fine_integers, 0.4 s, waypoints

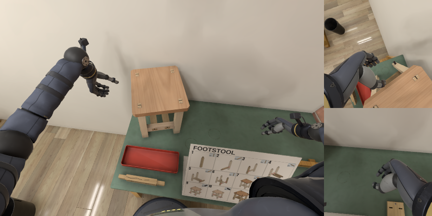R 360 -612 148, 14 52 -84, 80 -56 -21, 10, tips 15 29 125, 15 65 125, 6 44 75, -10 40 66, -21 39 59. L 673 95 333, 14 -68 -72, -25 -72 64, 58, tips 15 -10 124, 21 -84 125, 4 -83 125, -12 -84 122, -28 -86 110. Base. Head -14 54. Camera 122 -18 843, 58 -14 -80, -24 -97 0
36006,-61176,14846,-24047,-11668,-5144,1025,1487,2884,12460,1517,6452,12491,644,4365,7456,-992,4026,6596,-2144,3918,5935,67313,9491,33252,23767,-2397,2865,5828,1498,-1010,12426,2107,-8371,12517,365,-8306,12505,-1234,-8415,12178,-2759,-8574,10952,0,0,0,-2378,9351

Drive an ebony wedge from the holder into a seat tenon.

21300,-63815,13311,-26046,-14822,-6476,1035,1501,2923,12436,1490,6507,12497,639,4355,7455,-998,4065,6651,-2144,3917,5999,67286,9534,33259,23771,-2393,2875,5794,1510,-970,12426,2074,-8404,12518,370,-8255,12502,-1230,-8373,12177,-2754,-8572,10954,1,-1,-2,-2375,9351
